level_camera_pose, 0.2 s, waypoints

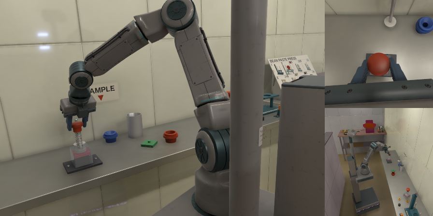R -332 262 870, -32 86 40, 79 0 62, 44. Base. Camera 423, -1 24 97, 100 6 0
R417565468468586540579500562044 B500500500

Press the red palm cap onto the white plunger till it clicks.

R417566467469586540579499562076
